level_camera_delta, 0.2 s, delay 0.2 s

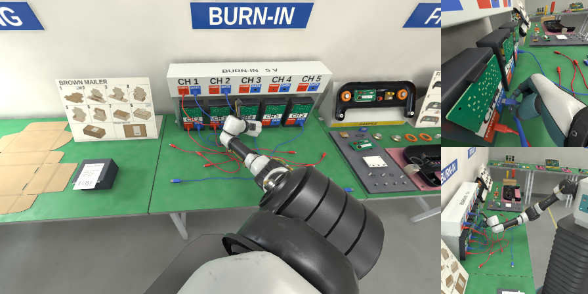R 175 643 691, 3 75 66, 100 0 -5, 2, tips 13 36 124, 17 60 126, 7 45 63, -10 43 56, -22 42 51. Base. Head -49 49. Camera 688, 1 76 65, 100 -2 0

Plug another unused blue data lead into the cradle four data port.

R497498505500503500498t504520493i503475489m500499500r500500500l501499501 B500500500
